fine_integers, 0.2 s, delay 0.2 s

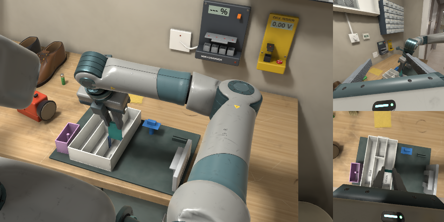R 593 55 122, 35 -3 -94, -8 -100 0, 27. L 498 302 363, 64 -76 -7, -76 -64 3, 128. Base. Camera -114 -241 806, 75 15 -64, 23 -97 5
59261,5523,12224,30774,-1283,5596,2694,49768,30203,36314,17745,-7971,16327,12800,0,0,0

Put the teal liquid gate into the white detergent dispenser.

59252,5507,10928,30775,-1279,5592,47,49777,30206,36310,17751,-7981,16328,12800,12,-1,0
